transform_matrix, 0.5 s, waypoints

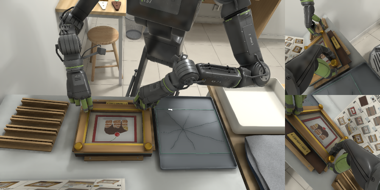R 463 -122 859, -1 -2 -100, 73 68 -1, 25, tips 15 27 123, 23 66 125, 7 68 125, -9 40 62, -21 40 56. L 365 89 859, 0 0 -100, -39 92 0, 31, tips 15 -25 124, 24 -72 126, 6 -70 125, -9 -40 62, -21 -39 56. Base. Camera 828 209 1452, -64 -20 -75, -39 92 9
right matrix: -0.681 0.733 -0.005 0.463 0.733 0.681 -0.015 -0.122 -0.008 -0.014 -1.000 0.859; gripper: 0.025; thumb: 0.015 0.027 0.123; index: 0.023 0.066 0.125; middle: 0.007 0.068 0.125; ring: -0.009 0.040 0.062; little: -0.021 0.040 0.056
left matrix: -0.919 -0.394 -0.004 0.365 -0.394 0.919 0.000 0.089 0.004 0.001 -1.000 0.859; gripper: 0.031; thumb: 0.015 -0.025 0.124; index: 0.024 -0.072 0.126; middle: 0.006 -0.070 0.125; ring: -0.009 -0.040 0.062; little: -0.021 -0.039 0.056
base: 0.000 0.000 0.000

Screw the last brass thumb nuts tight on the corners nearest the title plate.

right matrix: -0.981 -0.196 -0.006 0.465 -0.196 0.981 -0.002 -0.123 0.006 -0.001 -1.000 0.857; gripper: 0.005; thumb: 0.015 0.032 0.124; index: 0.023 0.061 0.126; middle: 0.007 0.062 0.125; ring: -0.010 0.040 0.066; little: -0.021 0.039 0.060
left matrix: -0.145 -0.989 -0.005 0.366 -0.989 0.145 -0.007 0.088 0.008 0.004 -1.000 0.857; gripper: 0.018; thumb: 0.015 -0.031 0.124; index: 0.024 -0.062 0.126; middle: 0.006 -0.063 0.125; ring: -0.010 -0.040 0.066; little: -0.021 -0.039 0.059
